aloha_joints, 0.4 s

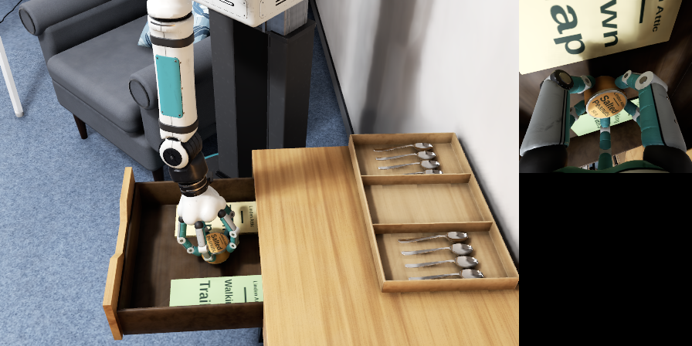R joints -34 72 100 102 15 -139, 431 333 41, 1 32 -95, 30 90 31, 60, tips 0 -38 146, 35 -12 146, 23 31 146, -22 30 146, -35 -12 146. Torso joints 772. Camera 957 931 1008, -54 -48 -69, -66 75 0
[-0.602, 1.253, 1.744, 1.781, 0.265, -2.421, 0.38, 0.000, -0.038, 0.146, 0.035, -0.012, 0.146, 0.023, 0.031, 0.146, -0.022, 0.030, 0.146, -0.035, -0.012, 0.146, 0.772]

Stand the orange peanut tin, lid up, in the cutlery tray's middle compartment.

[-0.604, 1.055, 1.888, 1.579, 0.258, -2.210, 0.28, 0.000, -0.021, 0.140, 0.014, -0.004, 0.136, 0.008, 0.012, 0.137, -0.007, 0.011, 0.137, -0.013, -0.005, 0.137, 0.772]
